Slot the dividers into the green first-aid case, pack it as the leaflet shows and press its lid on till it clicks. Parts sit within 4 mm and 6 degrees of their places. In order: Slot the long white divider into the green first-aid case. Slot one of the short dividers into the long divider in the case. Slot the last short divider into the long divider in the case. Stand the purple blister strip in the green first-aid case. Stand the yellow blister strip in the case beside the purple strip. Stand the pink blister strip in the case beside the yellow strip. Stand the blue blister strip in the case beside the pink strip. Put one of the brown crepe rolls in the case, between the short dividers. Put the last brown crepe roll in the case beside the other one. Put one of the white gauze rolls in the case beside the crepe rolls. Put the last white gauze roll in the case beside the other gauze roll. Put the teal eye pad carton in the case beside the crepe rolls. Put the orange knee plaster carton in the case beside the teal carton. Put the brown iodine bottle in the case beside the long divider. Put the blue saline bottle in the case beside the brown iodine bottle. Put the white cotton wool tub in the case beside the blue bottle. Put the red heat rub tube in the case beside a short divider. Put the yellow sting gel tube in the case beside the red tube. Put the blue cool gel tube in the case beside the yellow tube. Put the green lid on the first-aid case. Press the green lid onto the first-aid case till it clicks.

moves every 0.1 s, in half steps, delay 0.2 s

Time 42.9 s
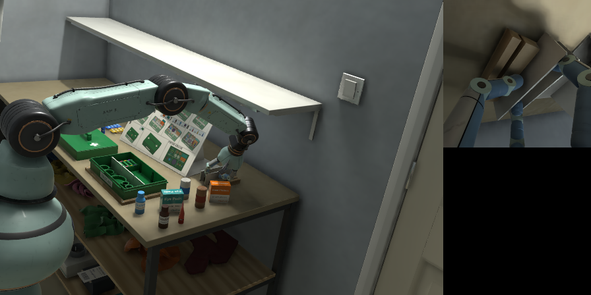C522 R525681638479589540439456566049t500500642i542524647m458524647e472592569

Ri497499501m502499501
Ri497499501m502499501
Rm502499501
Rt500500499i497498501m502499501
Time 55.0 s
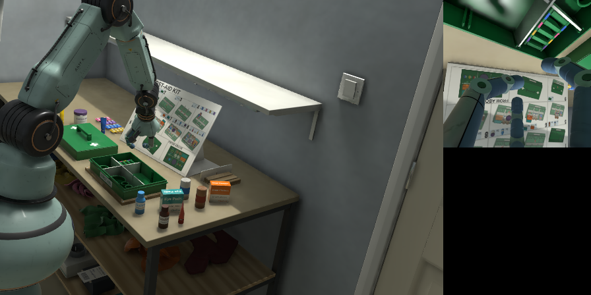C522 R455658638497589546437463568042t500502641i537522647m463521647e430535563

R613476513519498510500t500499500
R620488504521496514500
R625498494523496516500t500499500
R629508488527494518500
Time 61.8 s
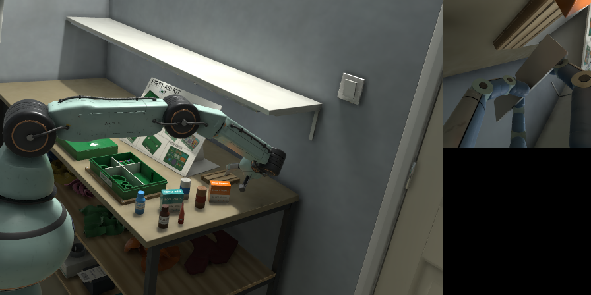C522 R544667626474548583442423527039t500508630i535522648m473519649e484600550

R524536404426508494500
R497518415421508488500
R468498429427508484500
R441478437434504477500
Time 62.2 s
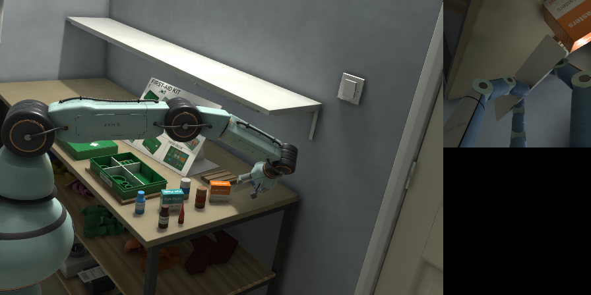C522 R551673603481580557444443561039t500508630i535522648m473519649e485593545

R418462441442496469500
R406450452450488468500
R401448480468484473500
R409452513485484485500
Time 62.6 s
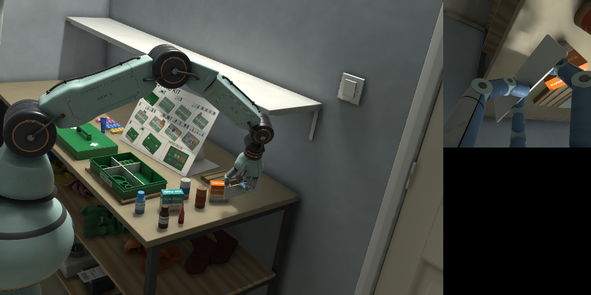C522 R539668591497597523438480576039t500508630i535522648m473519649e474567549

R424456546498490500500
R442464570509496511500
R456470579515498515500
R459472579517500517500
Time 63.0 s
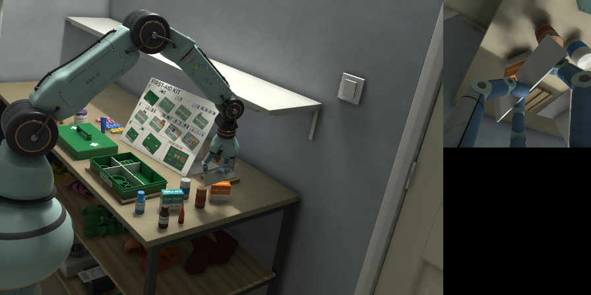C522 R521658595503599515431491572039t500508630i535522648m473519649e458547552

R460474577516500519500
R462474575517500517500
R464474575519500518500
R464476571517500517500
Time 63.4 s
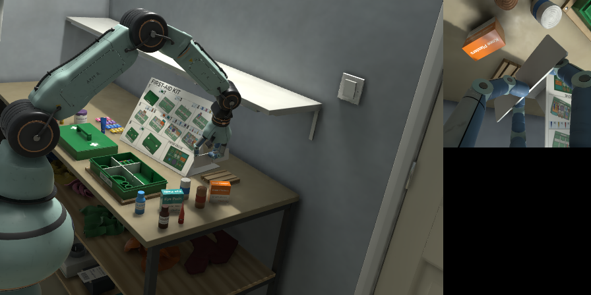C522 R511651615490595528434472569039t500508630i535522648m473519649e455547556

R469478566515500515500
R474482554513500513500
R486490529
R495498510504500502500
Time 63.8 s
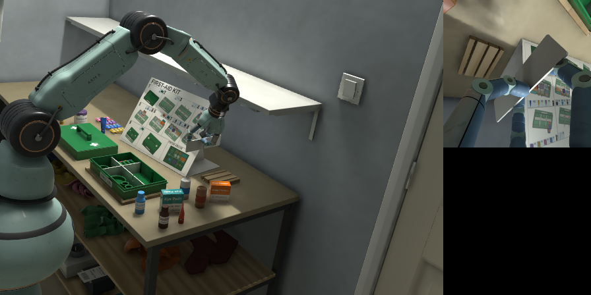C522 R504647628480591537437459566039t500508630i535523648m473519649e455549559

hold
hold
hold
hold
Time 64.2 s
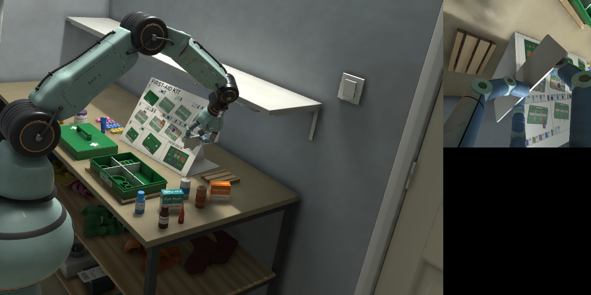C522 R503646631478589540438456565039t500508630i535523648m473519649e455550560

R500500498
hold
hold
hold
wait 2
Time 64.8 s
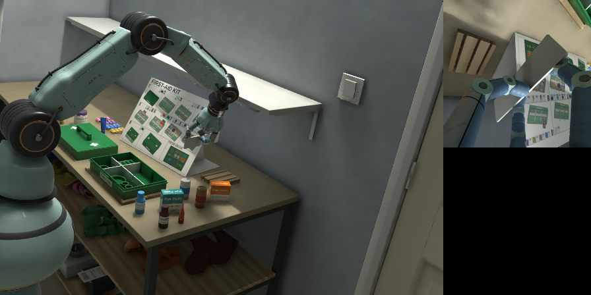C522 R503646630478589540438456565039t500508630i535522648m473519649e455549560

B500501499
B501503496
B502505495
hold
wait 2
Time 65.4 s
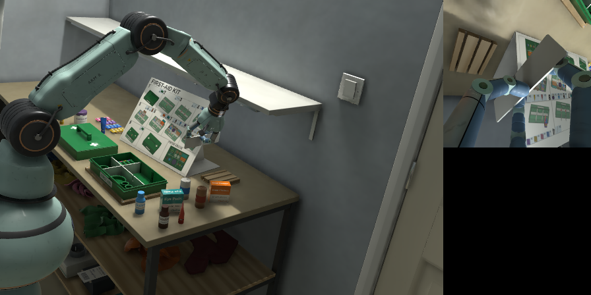C522 R503646631479589540438456565039t500508630i535523648m473519649e455549561

hold
hold
R496500500498504502500t500499501
R482498497487526507500t500498501
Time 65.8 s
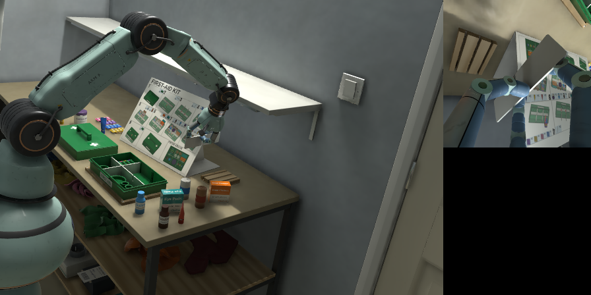C522 R503646631479589540438456565039t500508630i535523648m473519649e455549561

R466498493475550512500t500497500
R455498490467566515500t500497500
R451498490465576515500t500499499i500498500
R451498488465580513500t500502498i499499500
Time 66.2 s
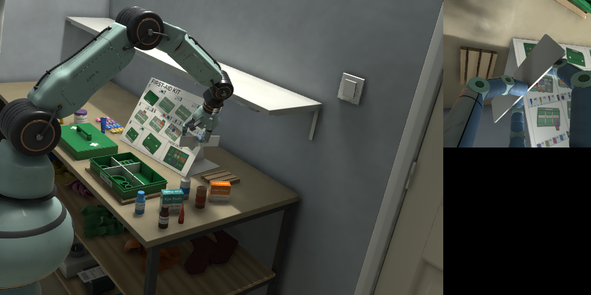C522 R497646629483593531466464587035t500505631i535521648m473515649e450545562

R449498488467580509500t500505496m502498500
R449500490469582506500
R449500490470584504500t500503498
R449500490470584502500t500503497
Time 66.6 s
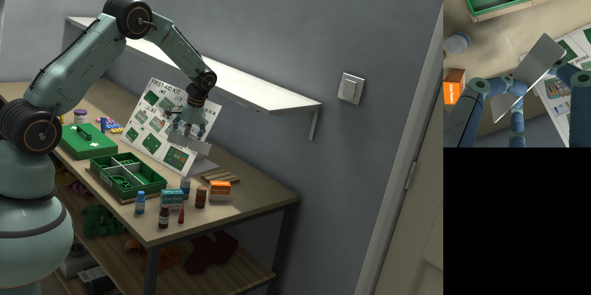C522 R486646626490598516526487596036t500506629i534521648m473516649e441540563

R449500490472582498500
R449500490475584492500
R449500488475586490500t500502497
R449500488477586486500
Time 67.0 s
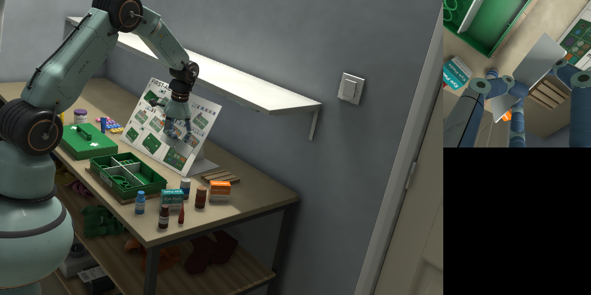C522 R475646623497600499577503563037t500507628i534522648m473516649e434537565

R449502490479584482500t500502497
R449502490480582478500
R449502490482582476500
R449508490484582473500t500499505
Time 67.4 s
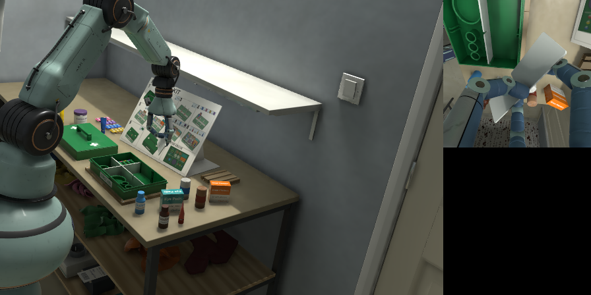C522 R464646620504598482600497505036t500508625i534521648m474514649e428536568

R449516488484582469500
R453532488487576467500t500498505
R457550490488568469500t500499503
R468564493492548477500t500499503
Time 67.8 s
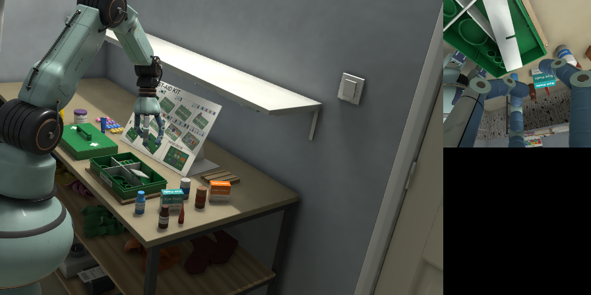C522 R454650617511594467582473450034t500507630i534521648m475513649e424538574

R484568497497526488500t500500501
R494560498t500500499
R498548498500502498500t500499499
R500526498t500500499
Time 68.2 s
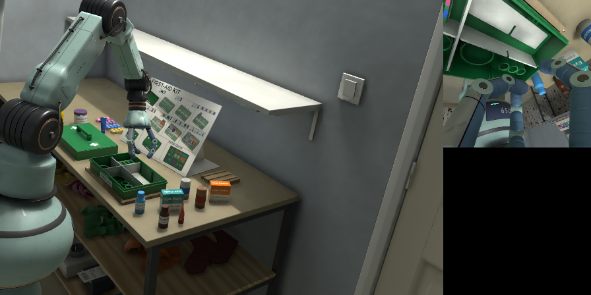C522 R449664616513591460564462434034t500507632i534521648m475513649e424546582

Rt500500499
Rt500501498
hold
hold
hold
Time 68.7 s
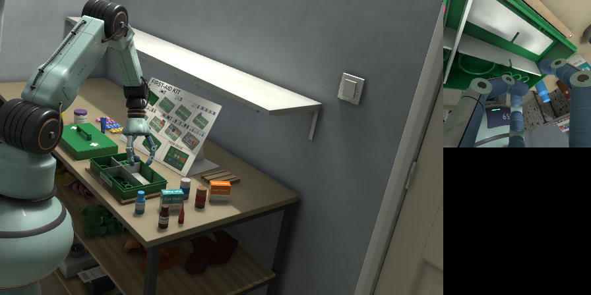C522 R449667616513591460564462434034t500507629i534521648m475513649e424548584

R500500502
Rt500500501
hold
Rt500500501
R500498500t500500501
Rt500499501
R500500502502488506500t500498504
R502502504507468515500
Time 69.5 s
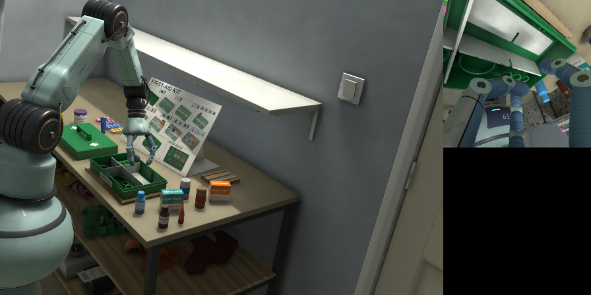C522 R449667616513591460564462434034t500507631i534521648m475513649e424548584

R506500504510450521500t500499504
R508500505512436525500t500500501
R507502507514430525500t500501498
R507502509516426523500
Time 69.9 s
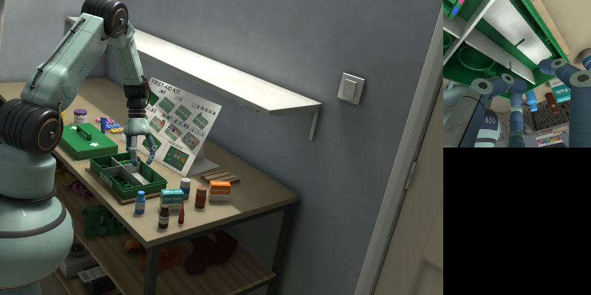C522 R450667618512595471588476458033t500505635i534521648m475513649e425544580

R507500509516426519500
R507500507517424515500t500500499
R505502506517422511500
R505502506517424507500
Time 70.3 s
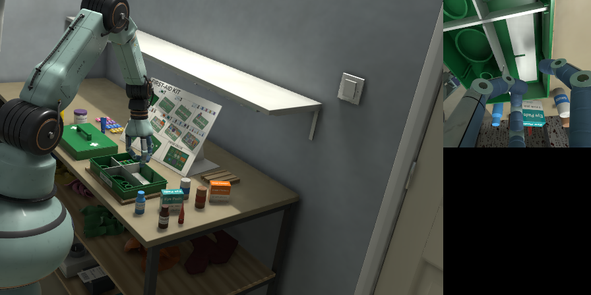C522 R452668620509599489599492511034t500506633i534521648m475513649e426540574

R505500506516432505500
R506502504512446503500
R504502502508466501500
R502500500504486500500
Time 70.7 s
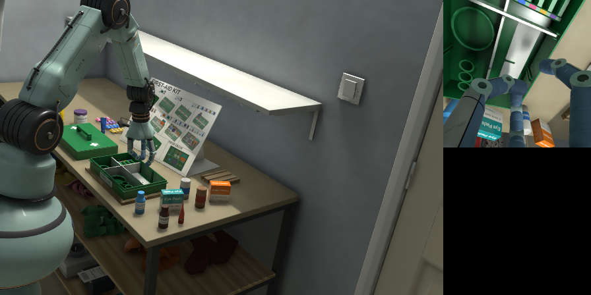C522 R453668622507600504582492556033t500506632i534521648m475513649e427538571

R500498500500496500500t500500501
hold
Rt500500501
Rt500514488i517509500m491507499
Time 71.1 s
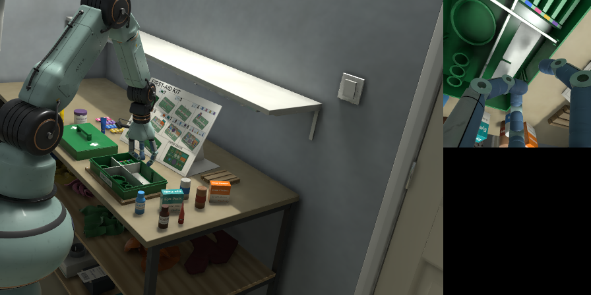C522 R453668622507600506578491562033t500506633i534521648m475513649e427537570

Rt500514487i519510500m482512502
Rt500511488i519510499m482512502
Rt500505494i519510497m481511501
Rt500502495i519511495m481511498
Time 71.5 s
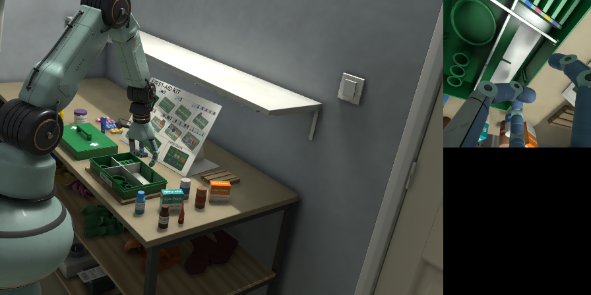C522 R453668622507600505578491562067t500519621i551529648m460523650e427537570

Rt500501496i518511494m481511497
Rt500500497i518510492m481511495
Rt500500497i518510491m481511494
Rt500500497i514508492m482510492
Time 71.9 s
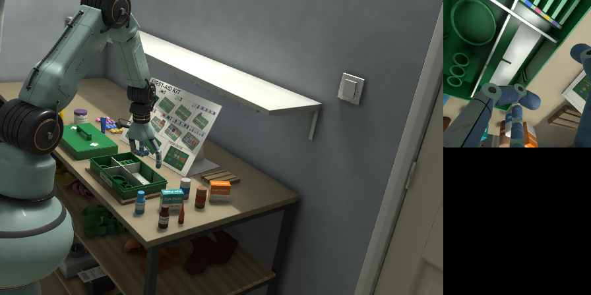C522 R453668622507600505578491562098t500521616i570541643m441534649e427537570

Rt500500498i510506494m482510490
Ri508505495m483510489
Rt500500501i506504496m486508490
Rt500500504i506503496m489506492
